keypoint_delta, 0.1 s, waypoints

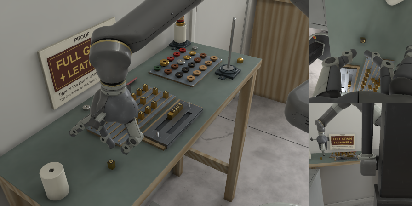R -115 563 624, -4 100 2, -89 -5 46, 21, tips 0 -23 176, 30 124 157, 0 21 178, -30 125 157. Base. Camera 631, -2 57 82, 100 3 0

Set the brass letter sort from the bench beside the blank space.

R487508486503501500493499500t500499499i500501500m500501500r500500500 B500500500
